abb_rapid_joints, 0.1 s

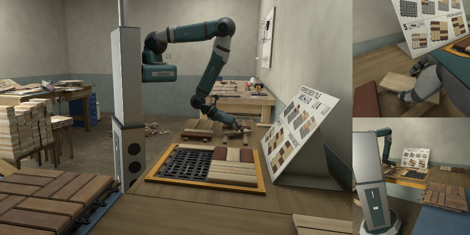R joints 42 74 131 -81 60, 390 -252 35, 72 5 -69, 6 -100 0, 35, tips 15 13 124, 15 81 126, 6 44 74. Torso joints 806. Base. Camera -357 -1254 366, 38 90 -22, 92 -39 0
MoveAbsJ [42.5,74.2,130.8,-81.4,60.4], vmax, fine, tool0;
g_MoveTo 34.7;
Set_thumb [15.1,12.6,124.4];
Set_index [15.4,81.1,125.6];
Set_middle [6.3,43.6,74.1];
Set_torso [806.0];
Set_base [0.0,0.0,0.0];

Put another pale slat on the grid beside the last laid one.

MoveAbsJ [42.6,76.1,129.5,-82.4,61.0], vmax, fine, tool0;
g_MoveTo 34.6;
Set_thumb [15.1,12.3,124.4];
Set_index [15.4,81.2,125.6];
Set_middle [6.2,43.8,74.2];
Set_base [0.2,0.0,0.0];
